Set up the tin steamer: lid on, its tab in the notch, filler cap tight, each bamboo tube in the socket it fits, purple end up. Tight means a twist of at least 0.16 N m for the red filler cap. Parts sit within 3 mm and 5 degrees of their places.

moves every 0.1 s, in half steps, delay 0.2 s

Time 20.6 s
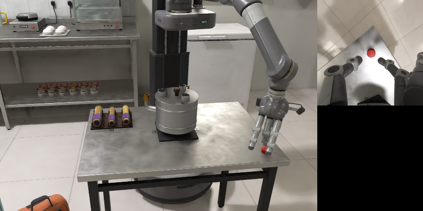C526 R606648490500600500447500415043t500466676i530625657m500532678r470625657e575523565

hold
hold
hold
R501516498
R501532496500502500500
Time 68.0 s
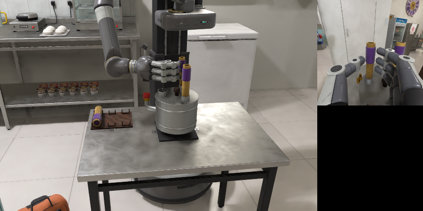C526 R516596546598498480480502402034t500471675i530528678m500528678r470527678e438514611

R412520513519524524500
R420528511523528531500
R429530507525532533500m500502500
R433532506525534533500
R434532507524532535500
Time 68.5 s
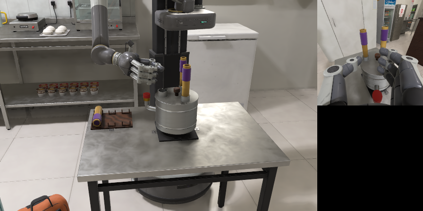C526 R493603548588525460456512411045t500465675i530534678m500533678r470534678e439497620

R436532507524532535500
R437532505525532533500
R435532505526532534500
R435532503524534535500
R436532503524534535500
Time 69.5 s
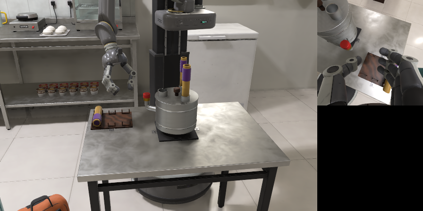C526 R455623550521585451409499460046t500464675i530534678m500534678r470534678e452472618

R479510497507510512500e497504503
R481510499507510511500e502502491
R485512500509508510500e515496471
R484512502508510508500e536488441
R479510497507512511500e556484417
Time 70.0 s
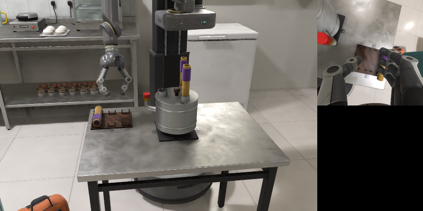C526 R449627551505591458405491469046t500464675i530534678m500534678r470534678e452473618

R474512495510512514500e566488406
R472516495510512514500e566498408
R472518497510512514500e564506414
R472518497510512514500e562512421
R472520495510514516500e562520423
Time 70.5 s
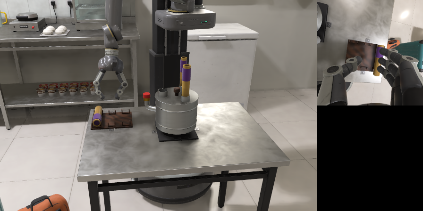C526 R442631551492594466404484479046t500464675i530534678m500534678r470534678e466472596

R467534492510516516500e564538414
R464544491510514516500e559552418
R475538490e538546442
R488526493502504506500e520532468
R493516498e511520480
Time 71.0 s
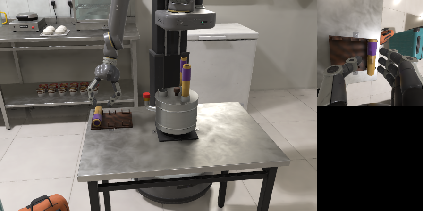C526 R434640550478594476404474487046t500464675i530534678m500534678r470534678e478481578

R497510497501500502500
R499506498
R500504500
hold
hold
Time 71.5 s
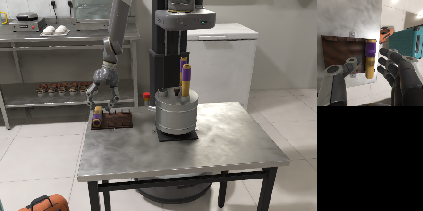C526 R433643549476594476405473488046t500464675i530534678m500534678r470534678e479484576

R495512497
R492526494
R489534490
R489536490
R492534492
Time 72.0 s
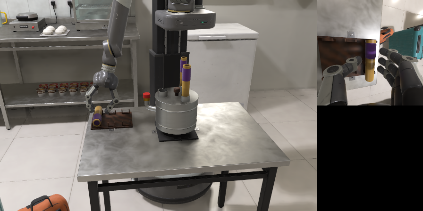C526 R431648548476594476404473488046t500464675i530534678m500534678r470534678e478489574

R492528494t500503500i500496500m500496500r500496500
R495520495t500511500i500488500m500489500r500488500
R497512497i500488500m500489500
Rt500501500i500499500m500499500r500499500
Rt500506498i500497499m500497499r500500499
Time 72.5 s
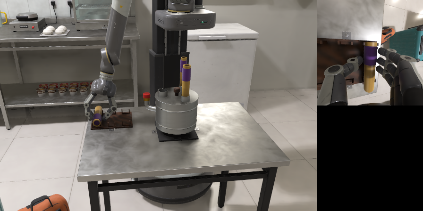C526 R429655546476594476404473488034t500470676i530527679m500528678r470526678e477496572

R500502500t500515494i500493497m500493497r500495497
Rt500521492i500489496m500489496r500490497
R500498500t500519493i500489496m500489496
R500484500t500520493i500487496m500487496r500489497
R502466499498498501500m500487497e499468513
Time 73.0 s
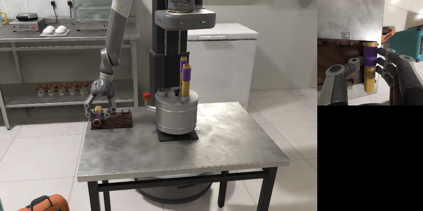C526 R429655546476594476405473488032t500472675i530527678m500528677r470525677e477496572

R508446500496498499500r500490498e495448526
R516430500491496496500
R532420496483492490500
R546416494474490486500
R558420493466488482500e457434586
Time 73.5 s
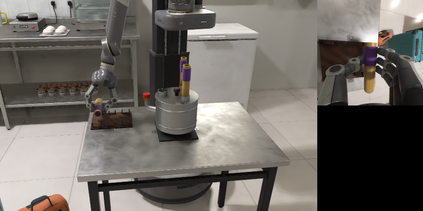C526 R433639545480593468404475487032t500472675i530526678m500527678r470525678e475481580

R566426491461486479500e446450593
R568428490459486478500e449464588
R570430490459484478500e453476579
R571432487459484478500e455490570
R573434487456484477500
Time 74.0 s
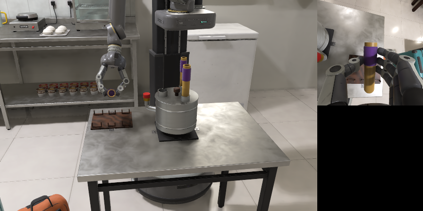C526 R451618542500578437403485482032t500472675i530526678m500527678r470525678e466468601

R575436488454482475500
R575440488454482475500
R577446486454482475500
R578448483452482476500e435566542
R579452485452482476500e432582541
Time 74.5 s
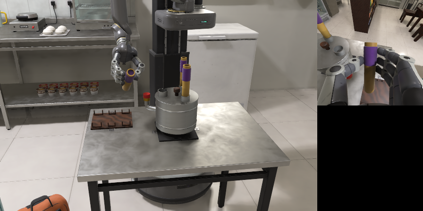C526 R472600538524545414404496471032t500472675i530526678m500527678r470525678e454472614

R577456486452482476500
R576458484452482476500
R576462484454484475500
R567476486459486478500
R555492487467488484500
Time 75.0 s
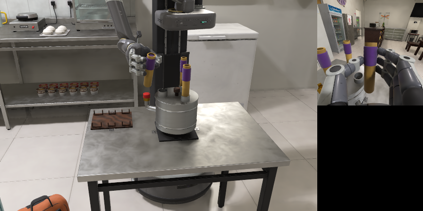C526 R494587533543499410410500457032t500472675i530526678m500527678r470525678e439496622

R533508493478492489500
R516518498
R506518498497498497500
R504512499498498499500
R502506499
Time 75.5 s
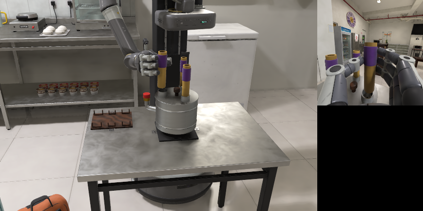C526 R502588532547480414412500452032t500472675i530526678m500527678r470525678e435515621

R502502499
hold
R500500500
hold
hold
R500500500
